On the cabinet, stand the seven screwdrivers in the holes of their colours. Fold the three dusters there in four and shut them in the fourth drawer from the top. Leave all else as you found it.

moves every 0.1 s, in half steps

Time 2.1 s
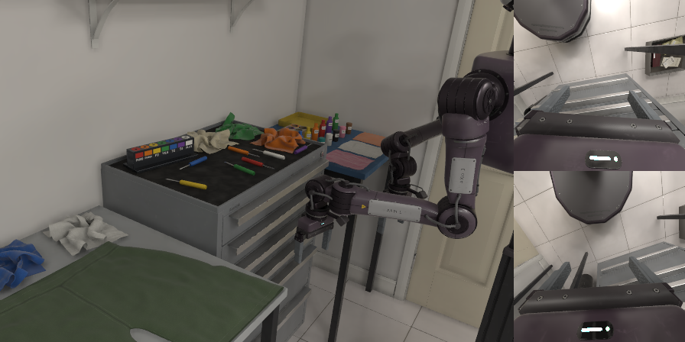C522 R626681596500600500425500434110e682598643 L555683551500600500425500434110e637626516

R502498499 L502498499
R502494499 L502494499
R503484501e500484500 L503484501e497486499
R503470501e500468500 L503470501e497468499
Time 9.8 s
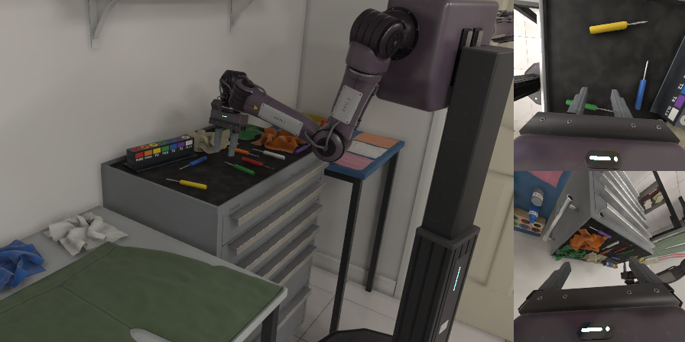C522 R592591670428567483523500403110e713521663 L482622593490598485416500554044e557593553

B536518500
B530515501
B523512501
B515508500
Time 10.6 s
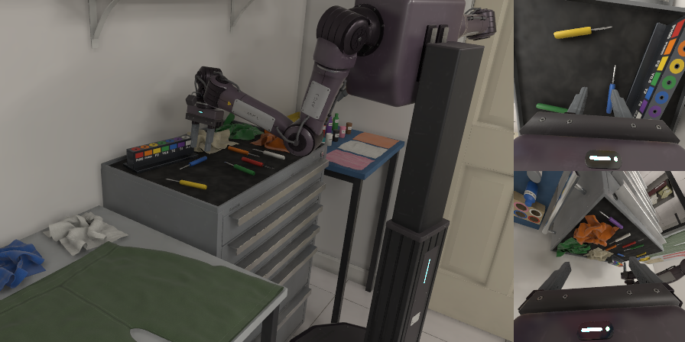C522 R577591676427567483523500403110e697520669 L466622598490598485416500554044e541594559

hold
hold
hold
hold
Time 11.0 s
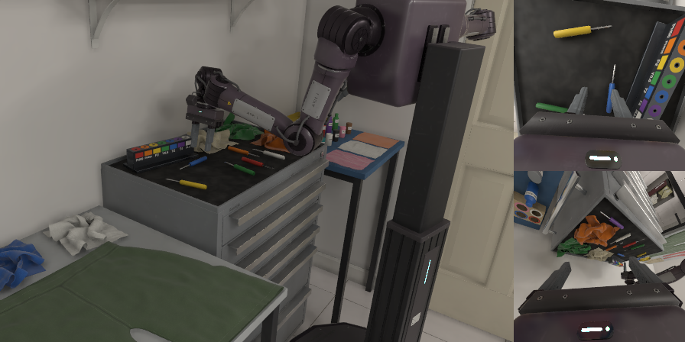C522 R576591677428567483523500403110e697521670 L466622599490598485416500554044e540593559

hold
L503498496
hold
L499504503
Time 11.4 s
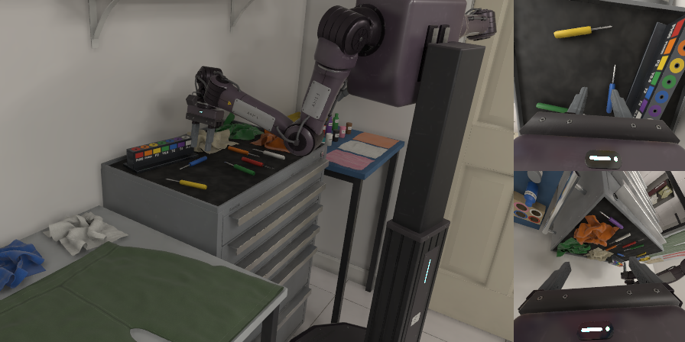C522 R576591676427567483523500403110e697521670 L466622599490598485416500554044e541593559

L498510513498500501495
L496516523496500502500
L497522531496502502490
L498530538495502503500
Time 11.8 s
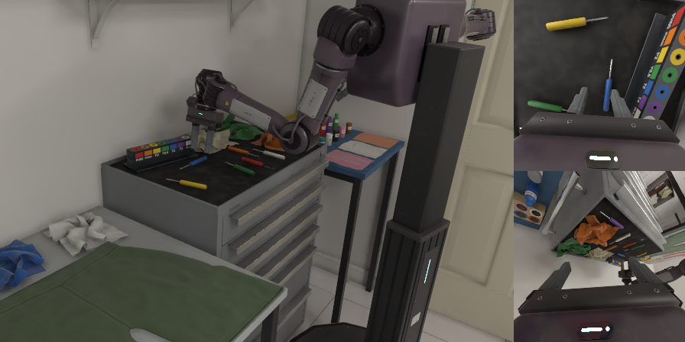C522 R576591676428567483523500403110e697521670 L466625603489598483416500554044e537593559

L498534542496502505500
L499538535497502504500
L500540516498500501500
L499534503
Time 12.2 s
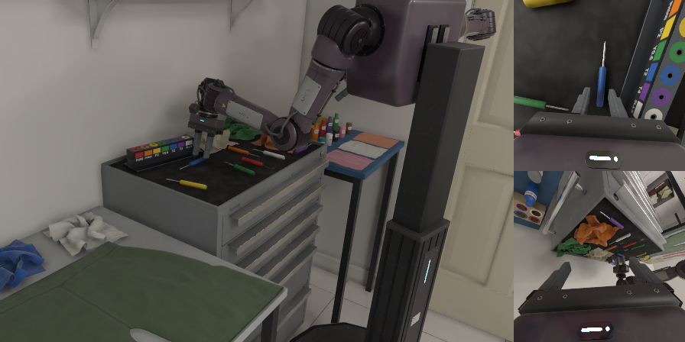C522 R576591677428567483523500403110e697521670 L465633611487597480417500555034e531591558

L499526498
L501516497
hold
hold
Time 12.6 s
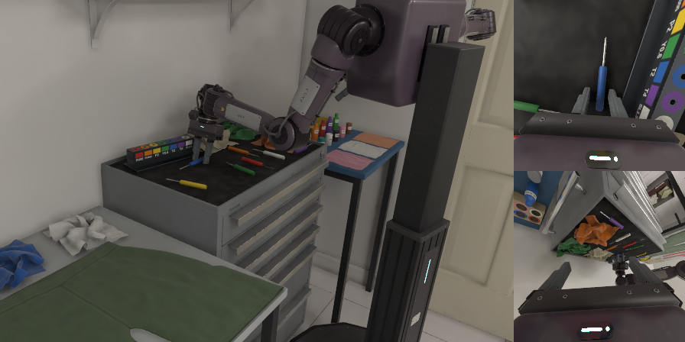C522 R576591676428567483523500403110e697521670 L465638612487597480417500555034e531591557

hold
hold
hold
L501498497500500500466
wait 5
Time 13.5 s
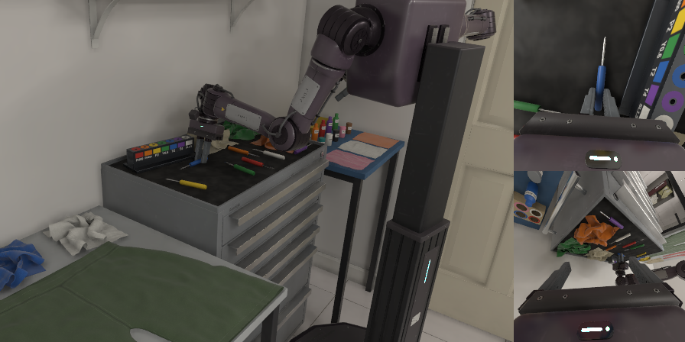C522 R576591676428567483523500403110e697521670 L465638612487597480417500555013e531591557

hold
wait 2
L499500498
Le495500491
hold
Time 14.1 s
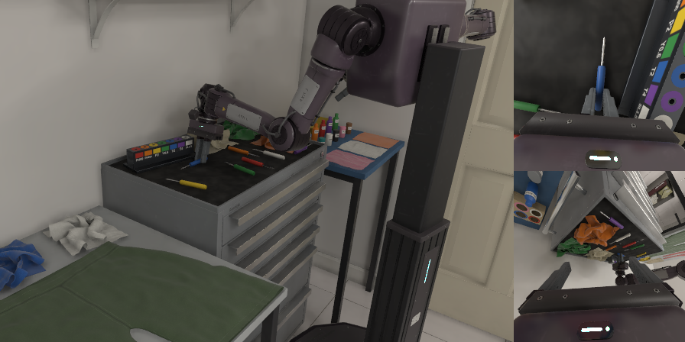C522 R576591676428567483523500403110e697521670 L465638612487597480417500555013e530591556

Le496500489
hold
L501494497502498499500e496500493
L501478497504494498500
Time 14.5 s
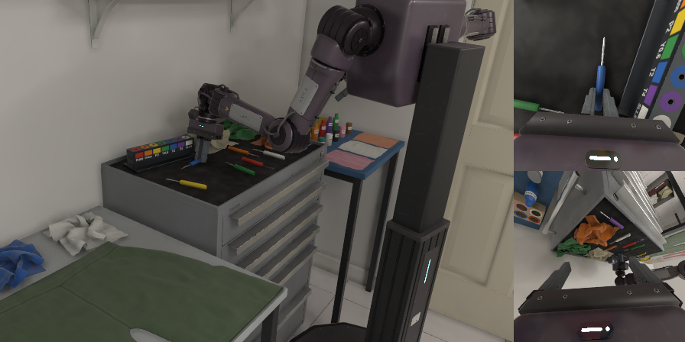C522 R576591676428567483523500403110e697521670 L465638612487597480416500555013e530591554

L502462499508490498500
L501450502512482498500
L499450498512476498500
L496460500512472498500
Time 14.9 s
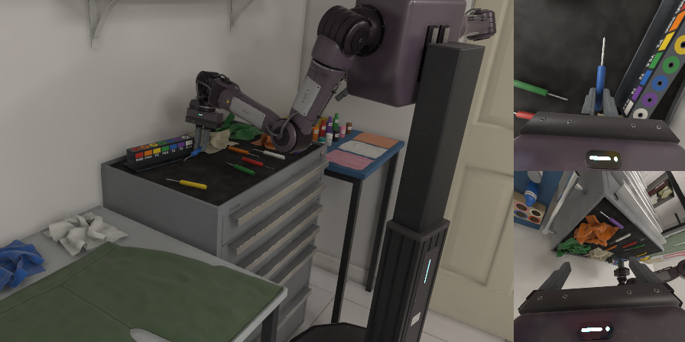C522 R576591676427567483523500403110e697521670 L465627612492599487409497541013e532592556

L494472501513470499500
L491480500514468501500
L490484499514468501500
L491484500513468502500
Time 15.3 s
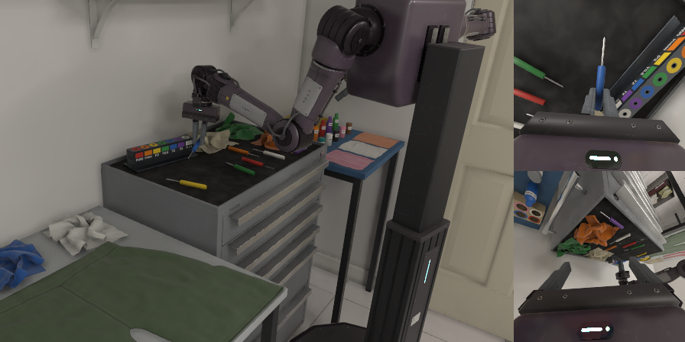C522 R576591676428567483523500403110e697521670 L463623613493600496402494517013e533592558

L491484500513470502500
L491484500514470501500
L491484500514468501500
L491484500513468502500
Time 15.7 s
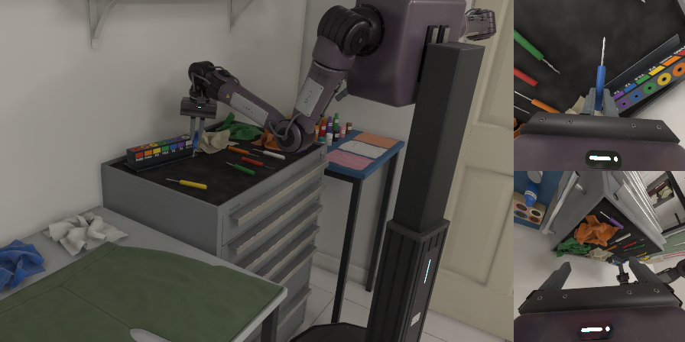C522 R576591676428567483523500403110e697521670 L461619614492600505401492492013e534592559

L490484499513468502500
L490484499513468502500
L490484499513470502500
L491484500514470501500
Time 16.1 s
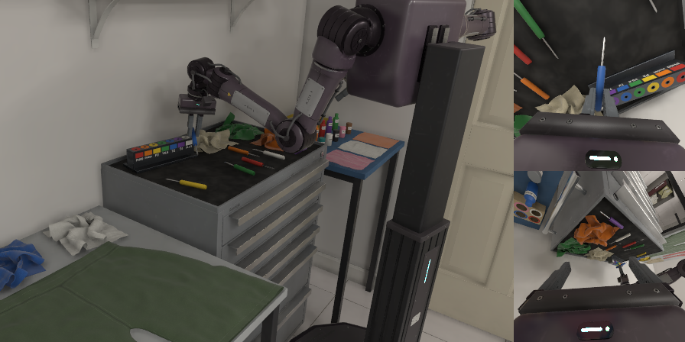C522 R576591676428567483523500403110e697521670 L458616614488599512406493467013e535592560

L491482500514468501500
L490484499513468502500
L488484500513470502500
L488482500515470503500
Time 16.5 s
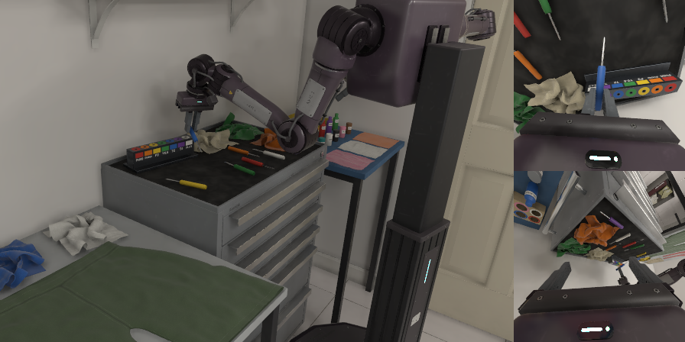C522 R576591676428567483523500403110e697521670 L456612615483597519417497445013e537592560

L488482500517470506500
L486482499520474512500
L484480500520482516500
L482478501521488521500
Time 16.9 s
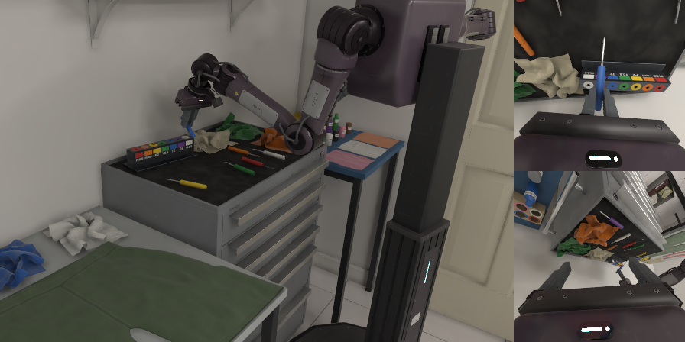C522 R576591676428567483523500403110e697521670 L453608615470591530428499431013e542593561

L482478501522490524500
L486482499522492524500
L489488497514494517500
hold
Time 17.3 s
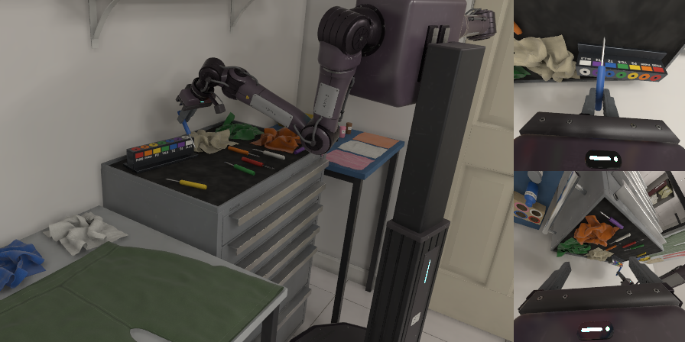C522 R576591676427567483523500403110e697521670 L450605615456581539432498427013e553594566

L498498496501500502500e499502489
Le497502486
hold
Le492502493
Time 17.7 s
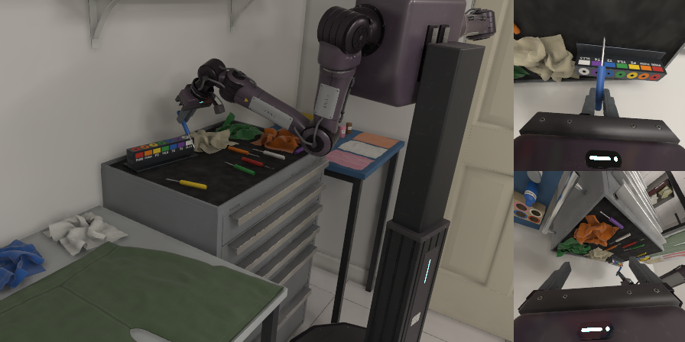C522 R576591676428567483523500403110e697521670 L449605615455580539432498427013e553594564

hold
Le485500490
hold
L497498495504500503500e486502487
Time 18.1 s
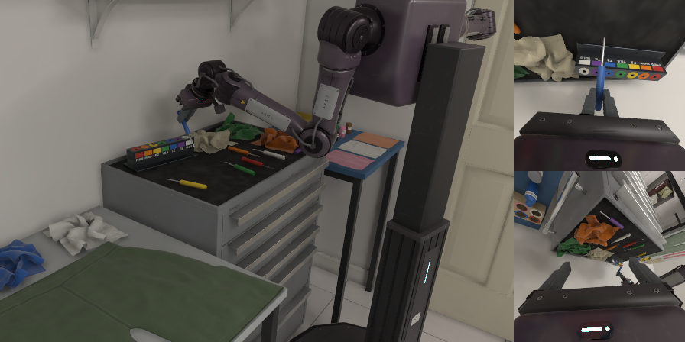C522 R576591676427567483523500403110e697521670 L449605615455580539432497427013e551594561

L492490498511496512500e497506474
L485482497519494522500e513508458
L483478498523494526500e518506449
L485476497523494526500e513506440
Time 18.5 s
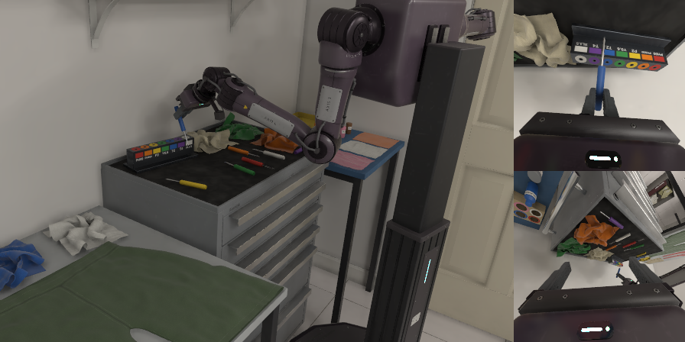C522 R576591676427567483523500403110e697521670 L446601615441566547436498423013e553596553

L485476497523494526500e514504447
L483478498523492526500e519502460
L481482499522492527500e522500474
L483486498521494525500
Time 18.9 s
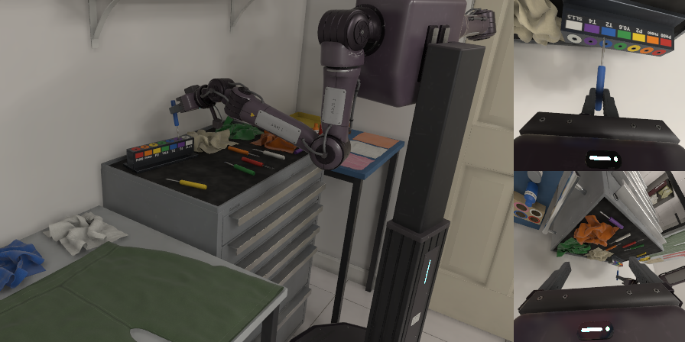C522 R576591676428567483523500403110e697521670 L442596616428544553440499420013e557596544

L486496499517496523500
L488502500515496519500
L490504499512498514500
L493504499508500510500
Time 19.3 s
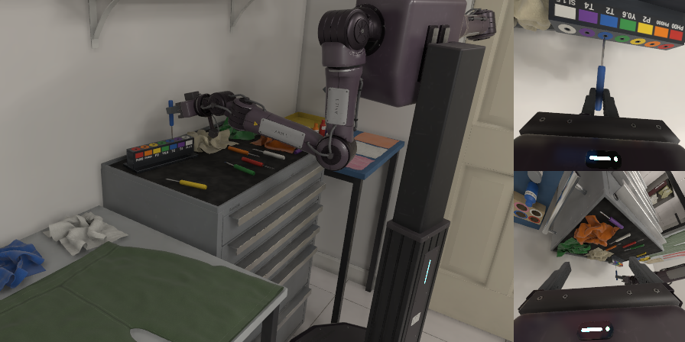C522 R576591676427567483523500403110e697521670 L440597616422529556442500419013e561596543

hold
hold
hold
hold
L498498496501500502500
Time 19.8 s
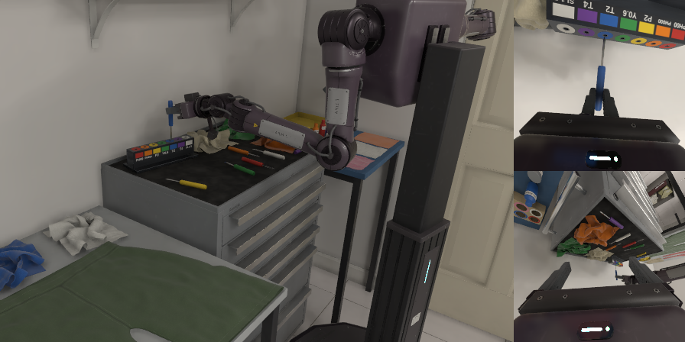C522 R576591676428567483523500403110e697521670 L440597616422527556442500419013e561596542

L496500497
L496504497503500501500
L498506496504500503500
L499508498
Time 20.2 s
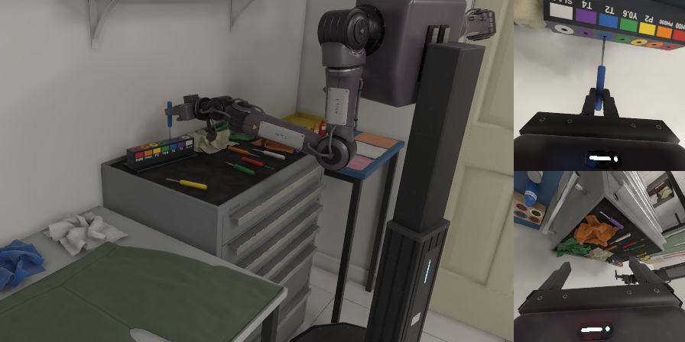C522 R576591676428567483523500403110e697521670 L439598616421525556442500419013e561596542

L501510497
L501510497
L501510497
L501510497
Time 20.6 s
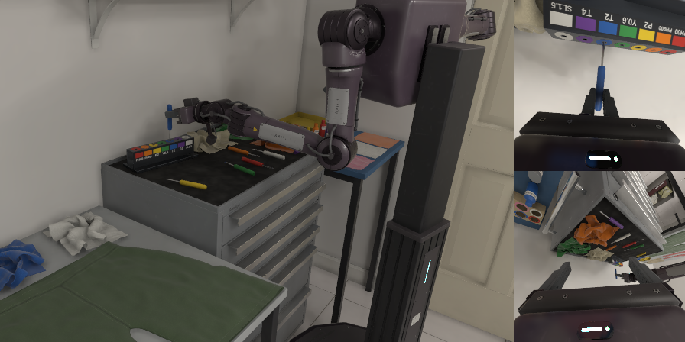C522 R576591676428567483523500403110e697521670 L439600616421525556442500419013e561596542

L501510497
L501510497
L500510496
L500510496
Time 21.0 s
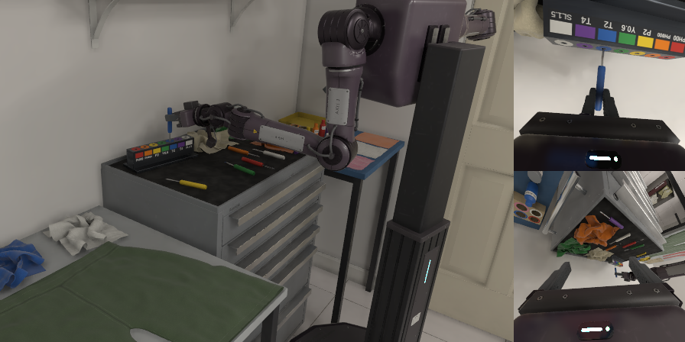C522 R576591676428567483523500403110e697521670 L439603616421525556442500419013e561596542

L501510497
L501510497
L501510497
L501510497
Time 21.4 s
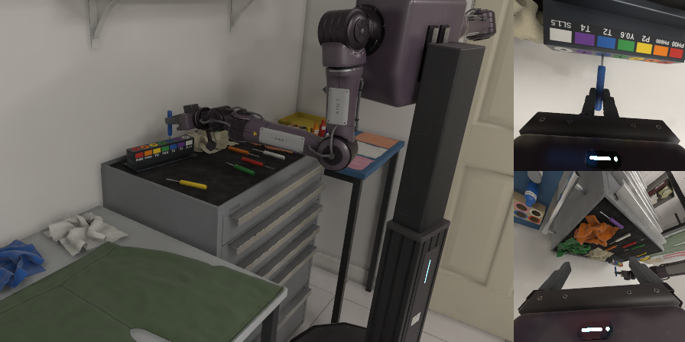C522 R576591676428567483523500403110e697521670 L439605616421525556442500419013e561596542

L501510497
L501510497
L501510497
L501510497
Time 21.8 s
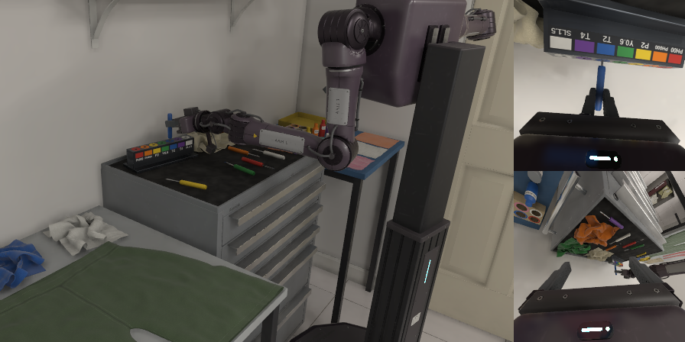C522 R576591676428567483523500403110e697521670 L439608616421525556442500419013e562596542

L501510497
L501508497
L501506497
hold
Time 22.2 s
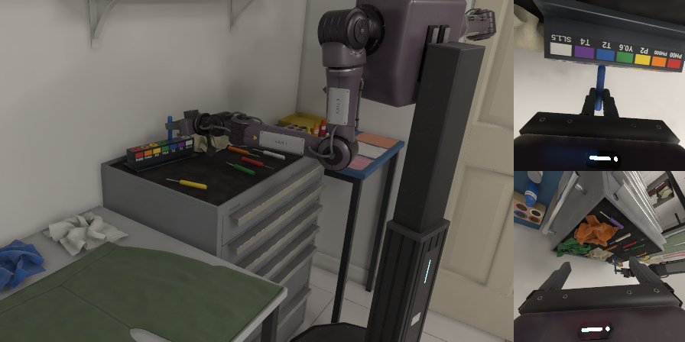C522 R576591676428567483523500403110e697521670 L439610616421525556442500419013e562596542

hold
L498498496500500500510
L498498496500500500508
hold
L501500497
hold
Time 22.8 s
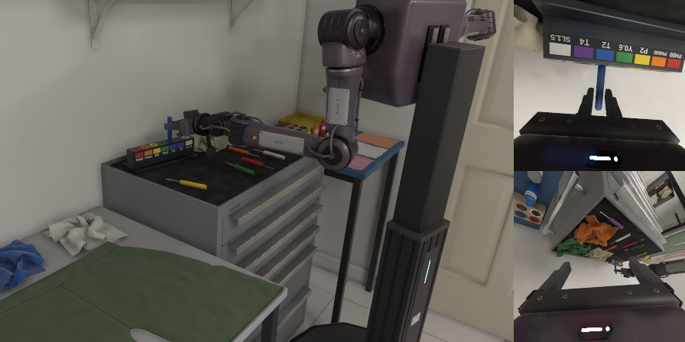C522 R576591676428567483523500403110e697521670 L439610616421525556442500419021e561596542

hold
hold
hold
L517494486499500498500
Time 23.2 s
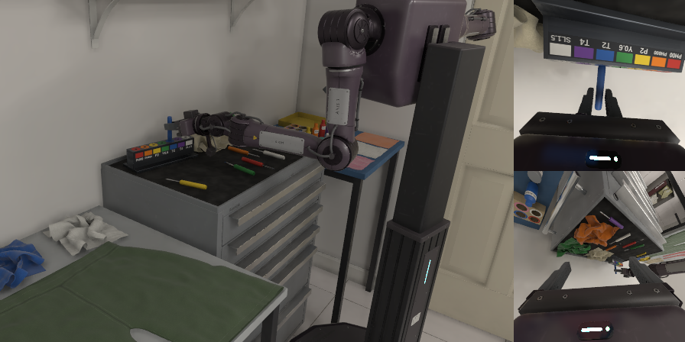C522 R576591676428567483523500403110e697521670 L439610616421525556442500419021e562596542

L537490475496500493503
L541494475489498483500
L539504479484498475500
L532510487479500470500
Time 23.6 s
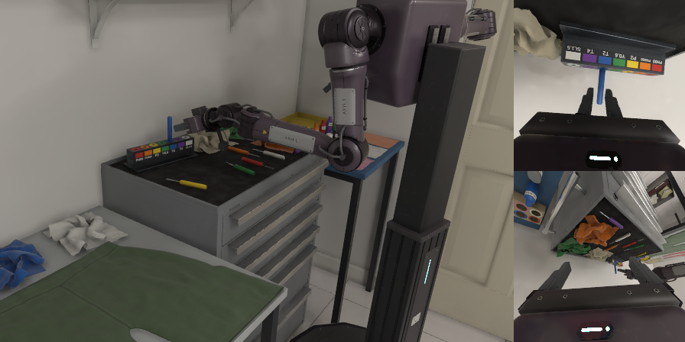C522 R577591676427567483523500403110e697521670 L448610611426542552443500418024e568595539

L523514492478502469504
L519516494478506469500
L521514493477510471500
L525512491477510471500
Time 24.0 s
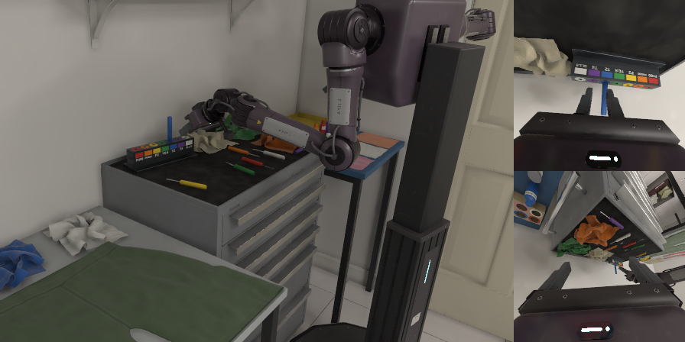C522 R576591677428567483523500403110e696521670 L453613610441566546438500421025e563596541

L525512488477512471503
L525512491477514471500
L524512494476514472500
L524512494475514475500
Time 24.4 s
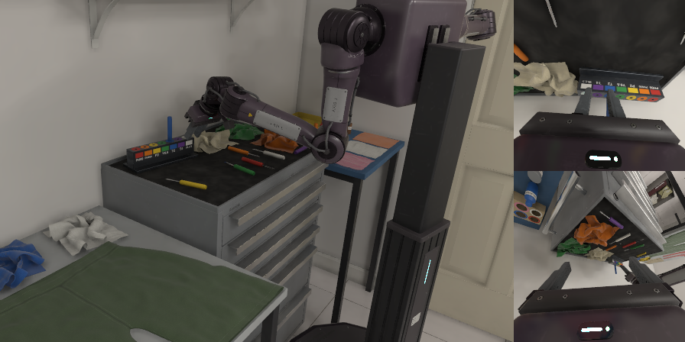C522 R576591676427567483523500403110e697521670 L459616609461584537431499428028e558596555

L522510490478514476500
L514506492487508484500
Le500500500
hold
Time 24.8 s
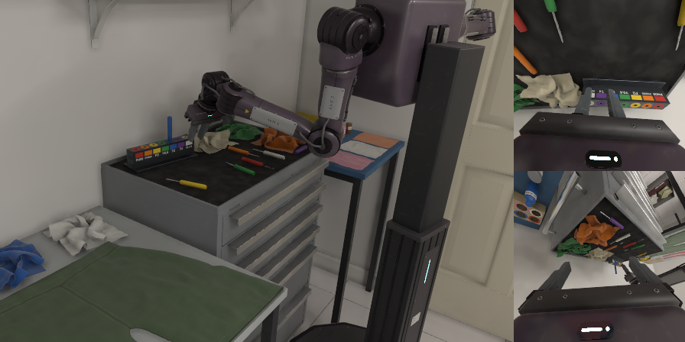C522 R576591677428567483523500403110e697521670 L461617608470590532427500432028e556594563

L502498495500500500500e505502488
Le504502486
L503502496496502497503
L511504494488510491500
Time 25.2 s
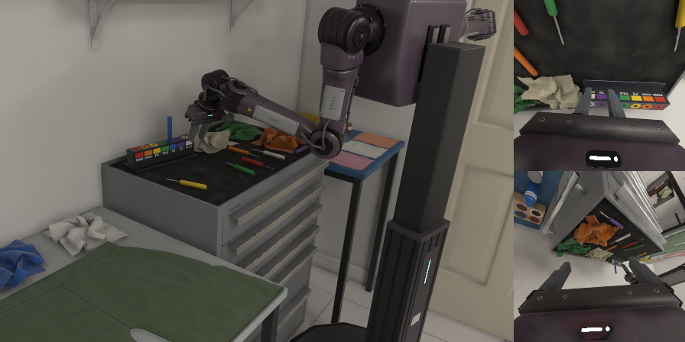C522 R576591676427567483523500403110e697521670 L462617608473592530426500433028e557595561

L516506491482514485500
L511504491488510491500e479502491
Le489504483
hold
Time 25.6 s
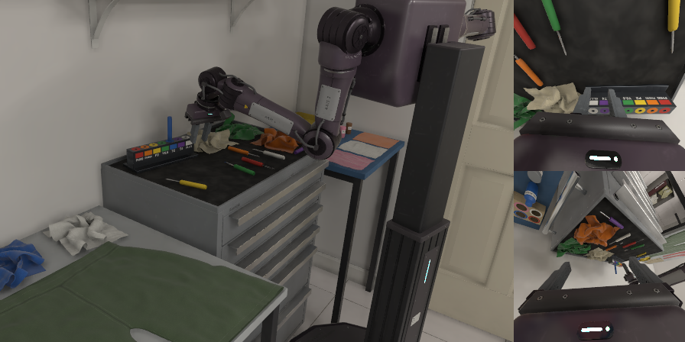C522 R576591676428567483523500403110e697521670 L464618607480595525422499438031e554595560

Le491500489
L507502496495506496500
L517506493485518490503e472500490
L522508490482528487500e468500492
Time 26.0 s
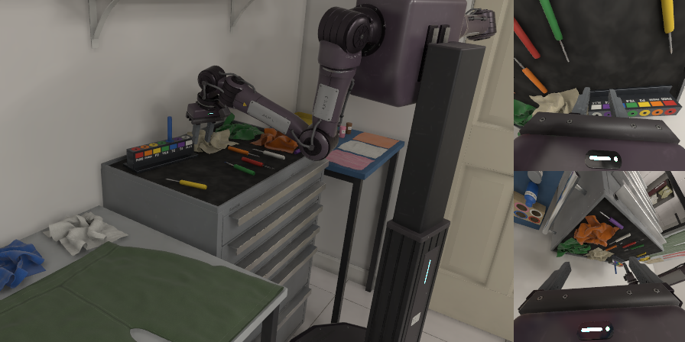C522 R576591676427567483523500403110e697521670 L466619607485597521418499443034e551595557

L522508490482532487500
L523506492486534492500
L520506491491536496500
L520506491494536497500
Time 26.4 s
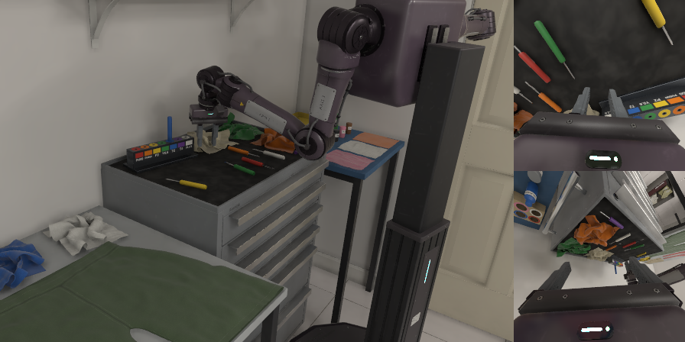C522 R576591676428567483523500403110e697521670 L471621605496599512405500470034e548595557

L518504492496536497500
L518504492497538499500
L519506494496538500500
L517506493494536501500
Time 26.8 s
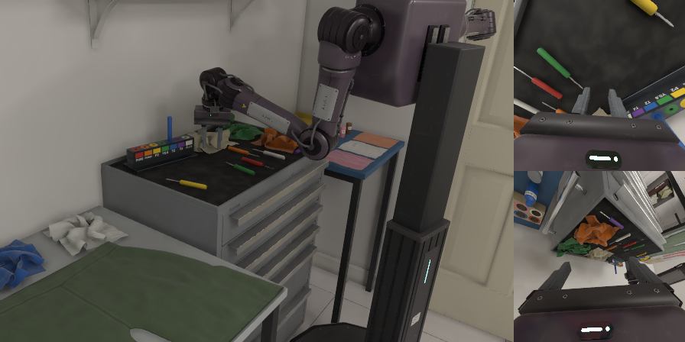C522 R576591676427567483523500403110e697521670 L475622604499600509400500495034e551595558

L517506493495536498500
L518506492495538498500
L518506490496538500500
L518504490496536502500
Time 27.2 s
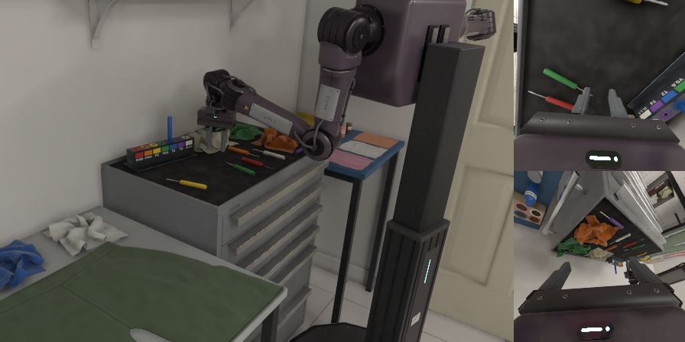C522 R576591676428567483523500403110e697521670 L479623603502600504404500527034e553595558

L517504493495536503500
L517504493495538503500
L516506491495538503500
L516506491496536502500
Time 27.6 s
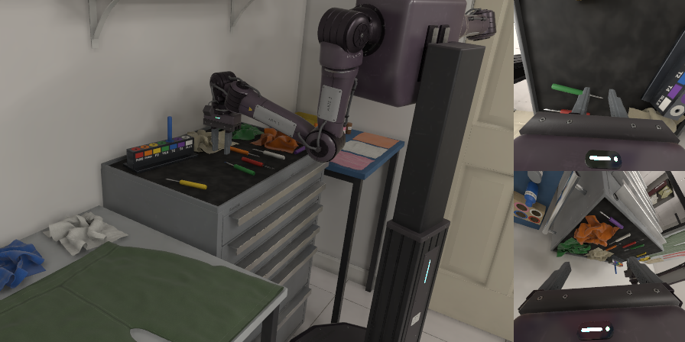C522 R576591676427567483523500403110e697521670 L483625602500600500416500554034e555596556

L516506491496536502500
L516506491496538502500
L517504493497538504500
L515504494497536504500
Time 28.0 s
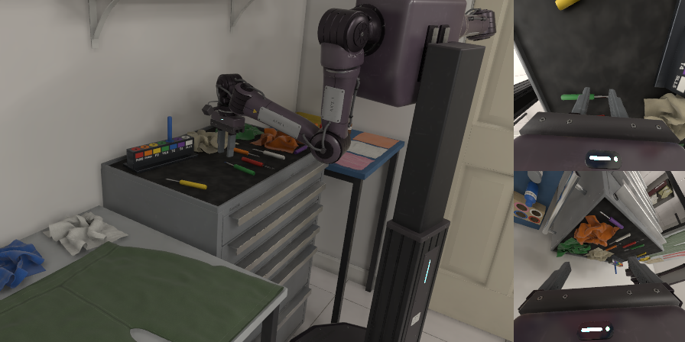C522 R576591676428567483523500403110e697521670 L486626601497600498435500576034e559596555

L514506492496536505500
L514504492498538505500
L516504491498538505500
L517506493497536504500
